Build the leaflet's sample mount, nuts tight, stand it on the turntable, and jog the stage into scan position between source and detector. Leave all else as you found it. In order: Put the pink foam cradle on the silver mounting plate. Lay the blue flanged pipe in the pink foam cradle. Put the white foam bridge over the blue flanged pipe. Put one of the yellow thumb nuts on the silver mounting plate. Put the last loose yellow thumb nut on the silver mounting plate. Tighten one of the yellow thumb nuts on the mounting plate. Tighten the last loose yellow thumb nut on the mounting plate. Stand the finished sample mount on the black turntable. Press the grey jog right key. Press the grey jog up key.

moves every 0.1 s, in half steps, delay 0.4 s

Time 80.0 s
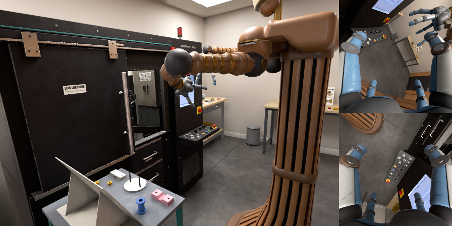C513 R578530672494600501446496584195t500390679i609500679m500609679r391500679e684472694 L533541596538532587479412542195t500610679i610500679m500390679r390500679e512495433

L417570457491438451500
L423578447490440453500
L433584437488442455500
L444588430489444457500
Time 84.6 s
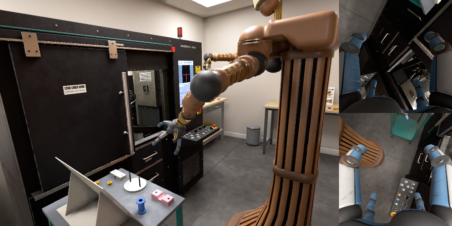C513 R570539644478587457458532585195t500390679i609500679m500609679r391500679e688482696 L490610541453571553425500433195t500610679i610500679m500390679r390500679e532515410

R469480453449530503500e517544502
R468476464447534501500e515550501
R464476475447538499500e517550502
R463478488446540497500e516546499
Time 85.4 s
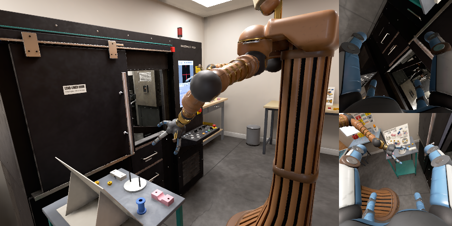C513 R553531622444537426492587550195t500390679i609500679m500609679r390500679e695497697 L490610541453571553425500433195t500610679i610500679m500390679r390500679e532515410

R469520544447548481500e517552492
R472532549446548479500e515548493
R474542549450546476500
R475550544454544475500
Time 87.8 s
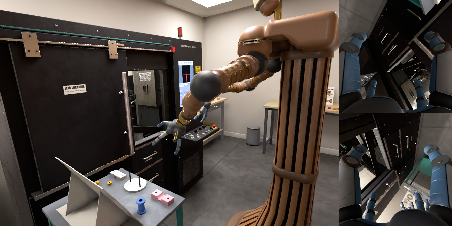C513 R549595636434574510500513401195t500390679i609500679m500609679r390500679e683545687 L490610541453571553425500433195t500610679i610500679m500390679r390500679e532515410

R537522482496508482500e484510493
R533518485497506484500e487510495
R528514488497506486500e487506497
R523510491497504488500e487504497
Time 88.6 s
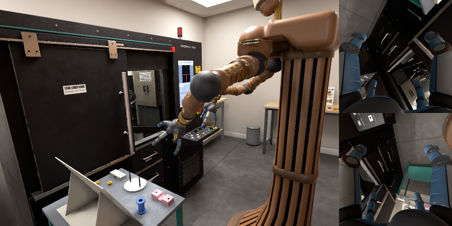C513 R564606628456589510489506401195t500390679i609500679m500609679r390500679e678550684 L490610541453571553425500433195t500610679i610500679m500390679r390500679e532515410

hold
hold
hold
hold
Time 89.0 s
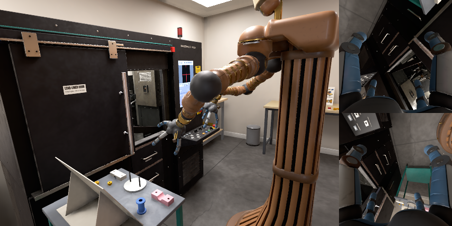C513 R566608627459591510488506401195t500390679i609500679m500609679r390500679e677550684 L490610541453571553425500433195t500610679i610500679m500390679r390500679e532515410

R504498501
R506498501
R506498499
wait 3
Rt500504500i493500501m500493501r507500501
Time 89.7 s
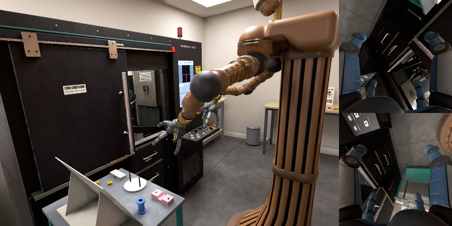C513 R566607627459591510488506401195t500390679i609500679m500609679r390500679e678550684 L490610541453571553425500433195t500610679i610500679m500390679r390500679e532515410

Rt500507502i483500505m500490503r517500505
Rt500507502i483500505m500490503r517500505
Rt500508502i482500504m500491502r518500504
Ri482500503r518500503
Rt500505500i482500502m500495500r518500502
Rt500505500i482500501m500495500r518500501
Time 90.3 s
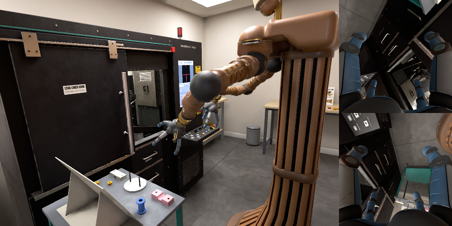C513 R566607627459591510488506401187t500396680i599500682m500602681r401500682e677550684 L490610541453571553425500433195t500610679i610500679m500390679r390500679e532515410

Rt500506500i482500500m500495500r518500500
Rt500508500i482500499m500495499r518500499
Rt500508499i482500498m500495499r517500498
Rt500509499i483500498m500495499r513500498
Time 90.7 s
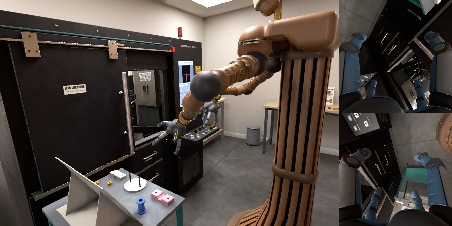C513 R566607627459591510488506401171t500403681i577500686m500594682r423500686e677550684 L490610541453571553425500433195t500610679i610500679m500390679r390500679e532515410

Rt500510498i483500496m500494499r510500497
Rt500510498i483500496m500494499r507500497 B500500501
Ri484500495m500494499r506500497 B502501505
Ri484500495m500494499r506500497 B505502514
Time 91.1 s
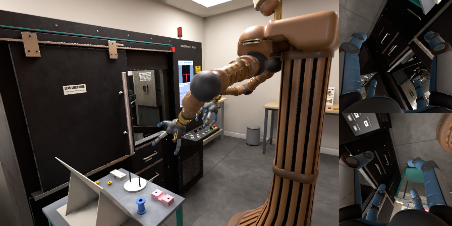C513 R566607627459591510488506401154t500414681i555500684m500587681r444500684e677550684 L490610541453571553425500433195t500610679i610500679m500390679r390500679e532515410

Rt500501500i484500494m500494499 B509504524
Ri485500493m500496499 B514506534
Ri485500492 B518508543
Ri486500492 B521509552
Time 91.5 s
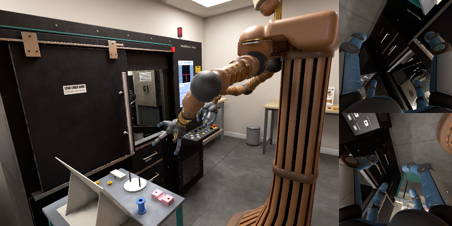C513 R565607626459591510490506401135t500425679i535500679m500580680r454500681e673550684 L489610539452571552426500433195t500610679i610500679m500390679r390500679e533515408

Ri486500491 B523510559
Ri487500490 B525511566
Ri487500490 B527512571
Ri488500489 B529513575
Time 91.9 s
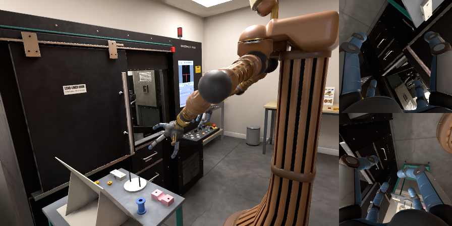C513 R547607617458591505501506400130t500425679i516500671m500575679r457500679e645550687 L482610522447571546434500425195t500610679i610500679m500390679r390500679e541515395

Ri489500489 B530514577
Ri489500488 B531515579
Ri490500488 B531514579
Ri491500488 B530514578
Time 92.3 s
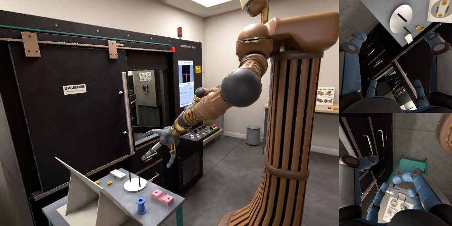C513 R518607594458591496522506403130t500425679i500500659m500575679r457500679e598550683 L474610488438571534451500413195t500610679i610500679m500390679r390500679e560515375

Ri491500487 B529513575
Ri492500487 B527513570
Ri493500487 B525512565
R503498503i494500487 B523510559
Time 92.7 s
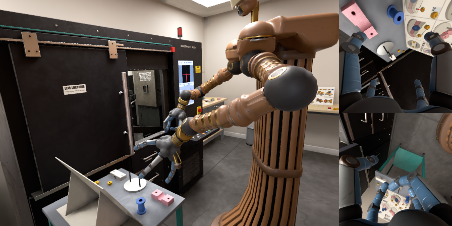C513 R491608561460591486544506411130t500425679i486500644m500575679r457500679e548550666 L474610447432571519474500404195t500610679i610500679m500390679r390500679e584515358

Ri495500488 B520508552
Ri497500491 B517507544
Ri499500493 B514506534
Ri501500494 B510504525
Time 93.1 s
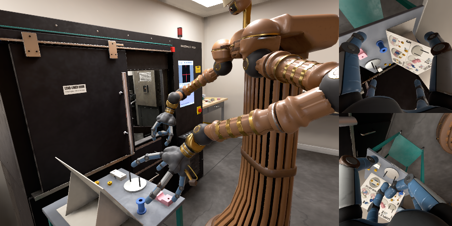C513 R475607527464591478562506422130t500425679i477500629m500575679r457500679e510550643 L482610412429571504494500400195t500610679i610500679m500390679r390500679e608515349

Ri501500495 B505502515
hold
hold
hold
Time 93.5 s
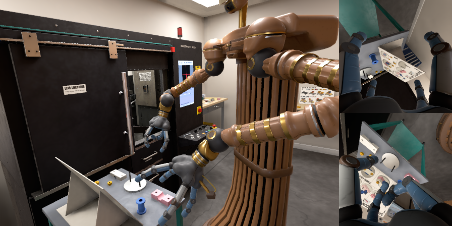C513 R469607506467591474571506430130t500425679i473500617m500575679r457500679e492550628 L490610393429571495507500400195t500610679i610500679m500390679r390500679e621515346

hold
hold
hold
hold
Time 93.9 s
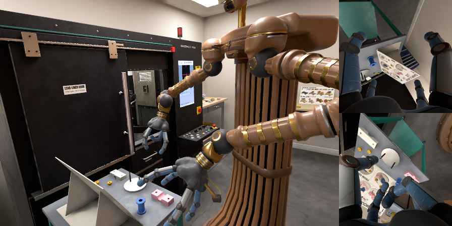C513 R469607503467591473572506431130t500425679i474500613m500575679r457500679e490550626 L492610391430571494508500400195t500610679i610500679m500390679r390500679e622515346

hold
Lt500497500i497500500m500503500r503500500
Lt500493502i490500503m500510503r510500503
Lt500473508i483500505m500517505r517500505
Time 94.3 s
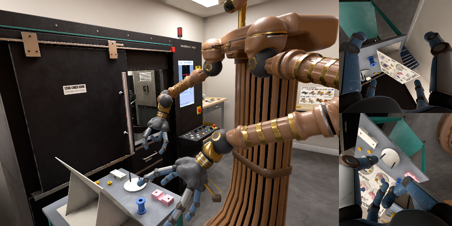C513 R468607503467591473572506431130t500425679i474500613m500575679r457500679e490550626 L492610390430571494509500400195t500610679i610500679m500390679r390500679e622515346

Lt500473507i482500504m500518504r518500504
Lt500473505i482500503m500518503r518500503
Lt500481502i482500503m500518503r518500503
Lt500485500i482500501m500518501r518500501
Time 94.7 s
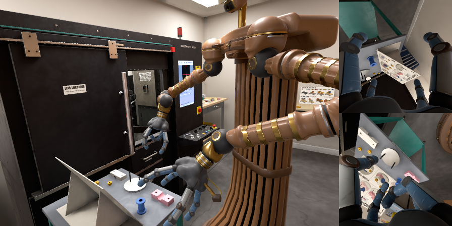C513 R469607503467591473572506431130t500425679i474500613m500575679r457500679e490550626 L492610391430571494509500400188t500604680i604500680m500396680r396500680e622515346

Lt500489499i482500501m500518501r518500501
Lt500492498i482500500m500518500r518500500
Lt500490497i482500499m500518499r518500499
Lt500489496i483500498m500514498r517500498
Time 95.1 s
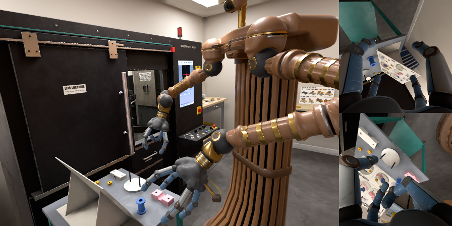C513 R469607503467591473572506431130t500425679i474500613m500575679r457500679e490550626 L492610390430571494509500400132t500570687i581500685m500419685r419500685e622515346

Lt500489495i483500497m500509498r517500497
R502500500 Lt500490495i483500496m500507497r517500496
R509512484 Li484500496m500506498r517500496
R517524464498498498500 Li487500497m500506498r516500495
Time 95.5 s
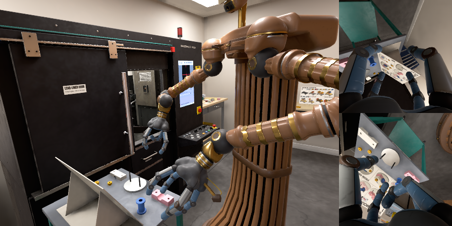C513 R469607503467591473572506431130t500425679i474500613m500575679r457500679e490550626 L492610390430571494509500400092t500555684i556500684m500444684r444500684e622515346

R525538444 Lm500505497r516500494
R530546430498496498500 Lr516500493
R534550423 Lr515500492
R534552423498496498500 Lr515500492
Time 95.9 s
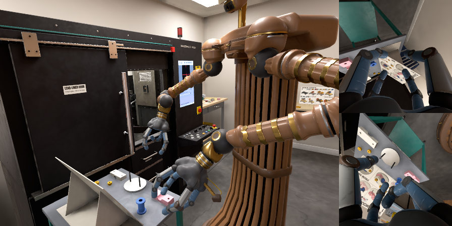C513 R470609500468591473573505431130t500425679i474500613m500575679r457500679e489553622 L492610391430571494509500400075t500546679i538500680m500451682r462500680e622515346

R536552423498496498500 Lr514500491
R534552423496496499500 Lr513500491
R533550425496496499500 Lr513500490
R532546430496496499500 Lr512500490
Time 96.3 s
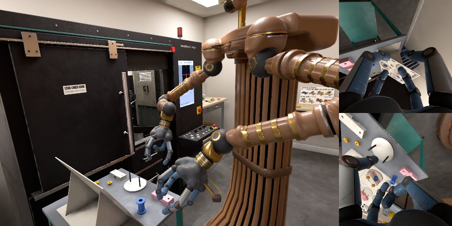C513 R476620484470591471574503433130t500425679i474500613m500575679r457500679e487561606 L492610390430571494509500400071t500545679i533500679m500455679r481500672e622515346

R525536445 Lr512500489
R519524463 Lr511500489
R508512480498498500500 Lr510500488
R505504493 Lr510500488
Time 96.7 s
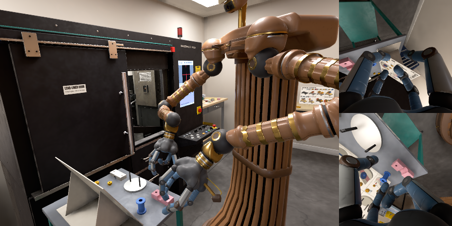C513 R483631467472591469576501435130t500425679i474500613m500575679r457500679e488569590 L492610390430571494509500400070t500545679i533500679m500455679r498500660e622515346

R502500502 Lr509500488
Lr508500487
Lr508500487
Lr507500487
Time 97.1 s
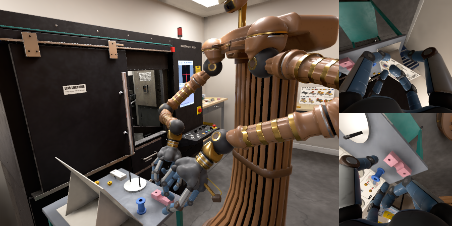C513 R486636459473591468577501437130t500425679i474500613m500575679r457500679e489571585 L492610390430571494509500400070t500545679i533500679m500455679r513500644e622515346

R500500500 Lr506500487
R497514497 Lr504500489
R492530491 Lr502500491
R491540488 Lr500500493
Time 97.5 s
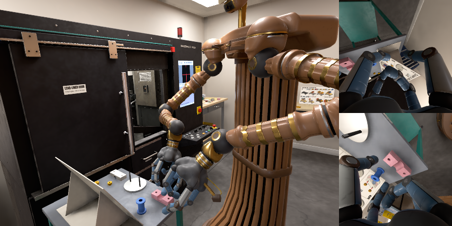C513 R486637459473591468577500437130t500425679i474500613m500575679r457500679e489571585 L492610391430571494509500400070t500545679i533500679m500455679r522500631e622515346

R492540490498498500500
R495538495 Lr500500497
R498534498
R502530502 Lr500500499
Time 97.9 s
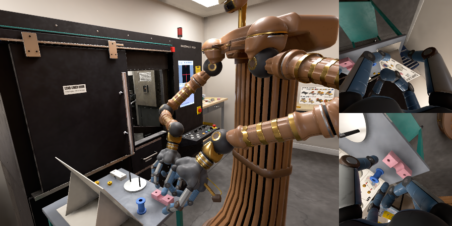C513 R484643457473591468577500437130t500425679i474500613m500575679r457500679e490573583 L492610390430571494509500400070t500545679i533500679m500455679r526500616e622515346

R503524503500500500500
R501514504
R500506502
hold
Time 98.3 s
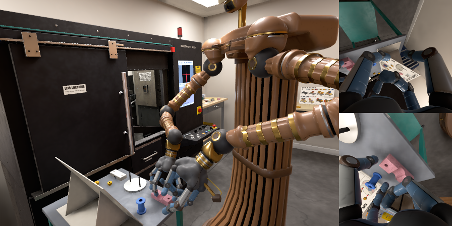C513 R483650455473591467578500437130t500425679i474500613m500575679r457500679e492575582 L492610390430571494509500400070t500545679i533500679m500455679r526500614e622515346

hold
hold
Rt500512501m500492500
hold
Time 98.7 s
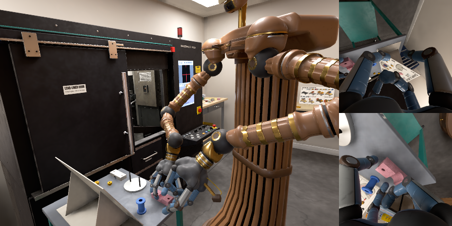C513 R483653455474591467578500437130t500425679i474500613m500575679r457500679e493576582 L492610390430571494509500400070t500545679i533500679m500455679r526500613e622515346

Rt500512500m500492500
Rt500512500m500493501
Rt500512499
Rt500512499m500493500
Rt500514498
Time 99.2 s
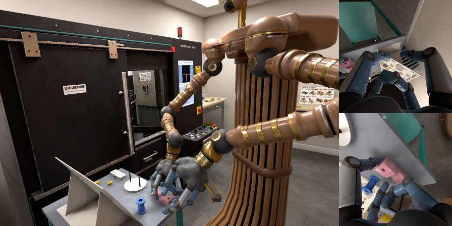C513 R483653455473591467578500437112t500436680i474500613m500568679r457500679e493576582 L492610390430571494509500400070t500545679i533500679m500455679r526500613e622515346

Rt500515497
Rt500516496
Rt500517495
hold
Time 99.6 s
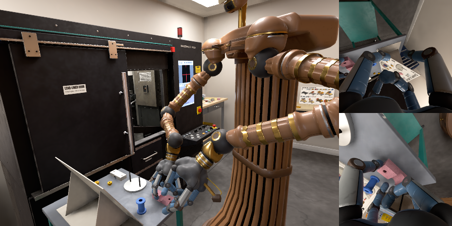C513 R483653455474591467578500437109t500442680i474500613m500571680r457500679e493576582 L492610390430571494509500400070t500545679i533500679m500455679r526500613e622515346

hold
R500482502
R500462502
R500446502
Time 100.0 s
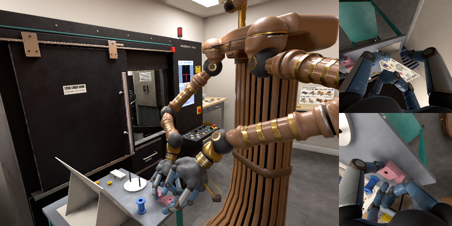C513 R483653455474591467578500437108t500447679i474500613m499576680r457500679e493576582 L492610390430571494509500400070t500545679i533500679m500455679r526500613e622515346

R501438504
R490424512
R476420522
R451444539
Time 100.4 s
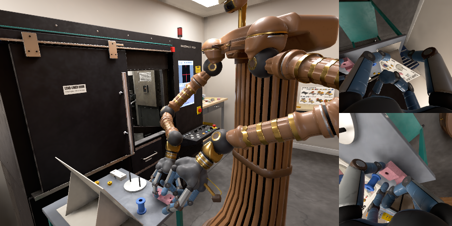C513 R483647455473591467578500437109t500449679i474500613m500577680r457500679e491574582 L492610390430571494509500400070t500545679i533500679m500455679r526500613e622515346

R428476556e481464555
R418494567e489468564
R419500569e495472562
R420502566e498474556
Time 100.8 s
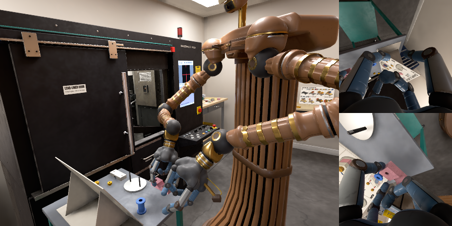C513 R480632458473590467578500437108t500449679i474500613m500577680r457500679e486567587 L492610390430571494508500400070t500545679i533500679m500455679r526500613e622515346

R418502565500502500500e497472552
R420502564
R427502561
R443500547
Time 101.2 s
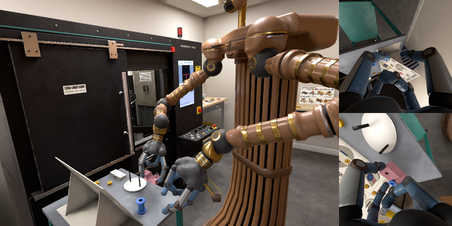C513 R462631473473591467578500437108t500449679i474500613m500577680r457500679e485561602 L492610391430571494508500400070t500545679i533500679m500455679r526500613e622515346

R460500533
R480500519
R492500510
hold
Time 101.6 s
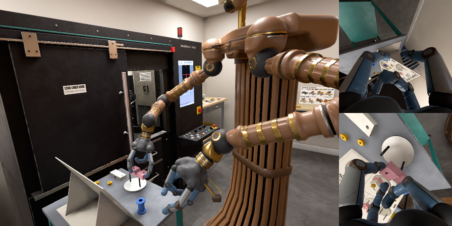C513 R445631486473591467577500437108t500449679i474500613m500577680r457500679e485556611 L492610390430571494509500400070t500545679i533500679m500455679r526500613e622515346

hold
hold
R499504506498498498500
R495510507495496497500
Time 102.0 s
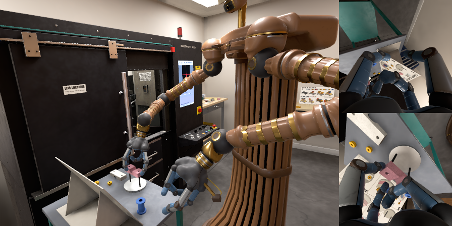C513 R440632489473591467577500437108t500449679i474500613m500577680r457500679e486555613 L492610390430571494509500400070t500545679i533500679m500455679r526500613e622515346

R495510507
R499510506
R501508504
R500504502
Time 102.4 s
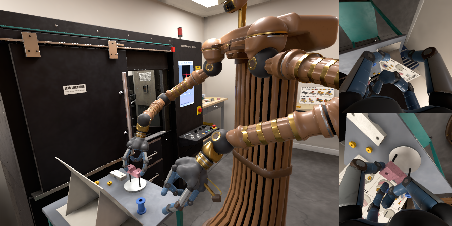C513 R440633489475590465578498438108t500449679i474500613m500577680r457500679e486555613 L492610390430571494509500400070t500545679i533500679m500455679r526500613e622515346

R500502502
R502502502
R504504501
R504506501
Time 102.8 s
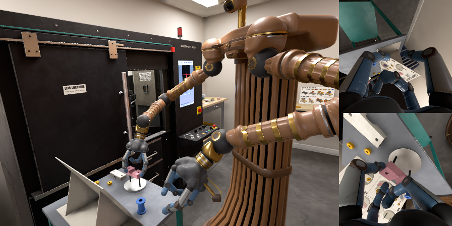C513 R439635490475590465579498438108t500449679i474500613m500577680r457500679e487556614 L492610390430571494509500400070t500545679i533500679m500455679r526500613e622515346

R503506503
R501506504
R501518504
R500532502
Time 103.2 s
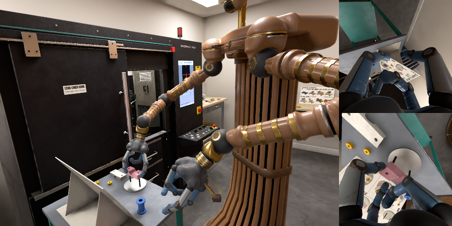C513 R440636490475590465579497438109t500449679i474500613m500577680r457500679e487556613 L492610390430571494509500400070t500545679i533500679m500455679r526500613e622515346

R500538502
R500538502
R501534504
R501528504
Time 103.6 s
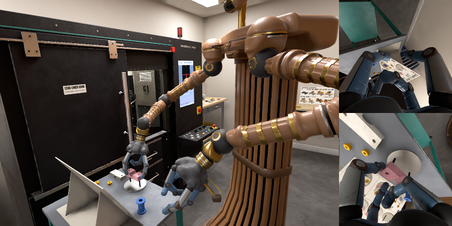C513 R440640490475590465579497438109t500450679i474500613m500578680r457500679e488558613 L492610390430571494509500400070t500545679i533500679m500455679r526500613e622515346

R501520504
R501514504
hold
R502502502
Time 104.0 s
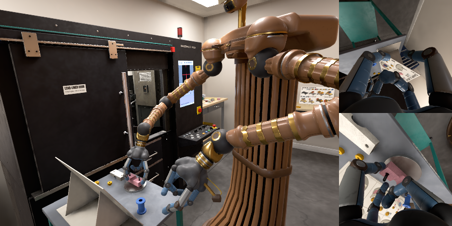C513 R440648490475590465579497438109t500450678i474500613m500578680r457500679e490562611 L492610390430571494509500400070t500545679i533500679m500455679r526500613e622515346

hold
hold
Rt500489500m501497499r495500499
Rt500485502
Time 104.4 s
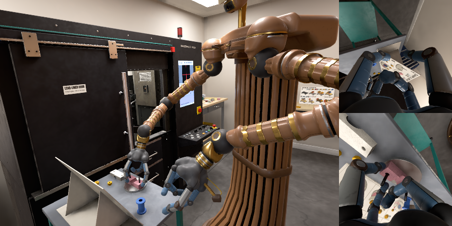C513 R440650490475590465579498438109t500450678i474500613m500578680r457500679e490563611 L492610390430571494509500400070t500545679i533500679m500455679r526500613e622515346

Rt500483502r494500500
R499498504t500485500m501495499
Rt500490499m501493500
Rt500495499m501491500
Rt500499500m500491500
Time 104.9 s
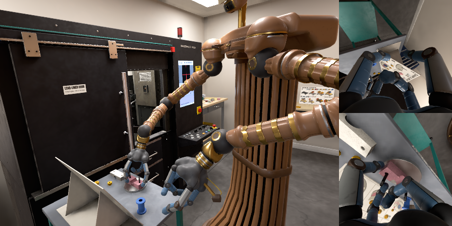C513 R440650490475590465578497438120t500439680i474500613m500578679r453500678e490563611 L492610390430571494509500400070t500545679i533500679m500455679r526500613e622515346

Rt500501500m499491500
Rm498492500
Rm497494500
Rm497497500
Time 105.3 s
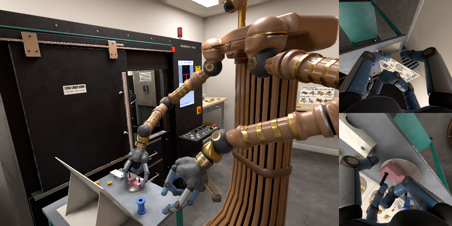C513 R440650490475590465578498438128t500427679i474500613m501575679r451500679e490563611 L492610390430571494509500400070t500545679i533500679m500455679r526500613e622515346

Rm498501499
R502494502m500504499
R502476502m501506499
R502452502m502505500
